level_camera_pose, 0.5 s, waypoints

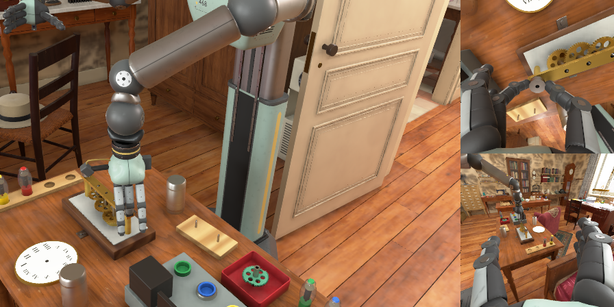R -536 434 1332, 35 7 -93, -93 -8 -35, 126, tips 0 -75 145, 23 74 147, 0 74 147, -23 74 147. L -170 675 829, 0 100 1, -31 -1 95, 21, tips 0 21 144, 23 -78 145, 0 -19 146, -23 -78 145. Base. Camera 791, 5 52 85, 99 -10 0
R366609583535507407407492465126t500500500i500500500m500500500r500500500 L457669457500600501469499595021t500500500i500500500m500500500r500500500 B500500500

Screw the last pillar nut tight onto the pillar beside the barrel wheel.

L458669457500600501476499597028t500504500i500499500m500497500
